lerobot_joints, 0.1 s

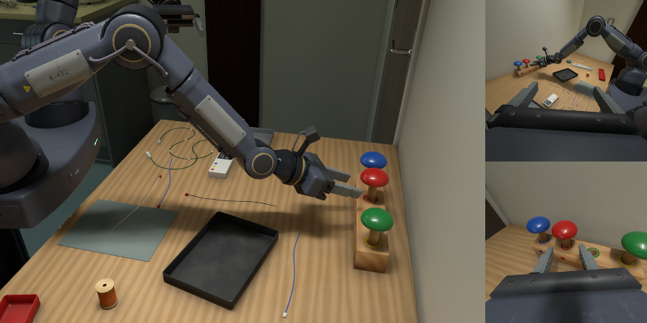R joints -12 72 -24 71 163 27 15, 780 -136 96, 90 17 -40, 19 -98 0, 50. L joints 55 17 13 106 48 89 50, 381 283 314, 27 -94 -22, -95 -30 7, 110. Torso joints 531. Base. Camera 552 -881 615, 0 85 -52, 100 0 0
{"right_j1.pos": -11.9, "right_j2.pos": 71.6, "right_j3.pos": -24.1, "right_j4.pos": 70.8, "right_j5.pos": 162.9, "right_j6.pos": 27.1, "right_j7.pos": 14.8, "right_grip.pos": 45, "left_j1.pos": 55.1, "left_j2.pos": 16.6, "left_j3.pos": 13.0, "left_j4.pos": 105.9, "left_j5.pos": 47.8, "left_j6.pos": 89.0, "left_j7.pos": 49.6, "left_grip.pos": 100, "t1.pos": 530.8, "forward.pos": 0.0, "left.pos": 0.0, "turn_left.pos": 0.0}

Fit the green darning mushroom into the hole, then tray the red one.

{"right_j1.pos": -11.7, "right_j2.pos": 72.0, "right_j3.pos": -23.8, "right_j4.pos": 69.6, "right_j5.pos": 162.5, "right_j6.pos": 25.7, "right_j7.pos": 15.1, "right_grip.pos": 45, "left_j1.pos": 55.1, "left_j2.pos": 16.6, "left_j3.pos": 13.0, "left_j4.pos": 105.9, "left_j5.pos": 47.8, "left_j6.pos": 89.0, "left_j7.pos": 49.6, "left_grip.pos": 100, "t1.pos": 530.8, "forward.pos": 0.1, "left.pos": 0.0, "turn_left.pos": 0.0}
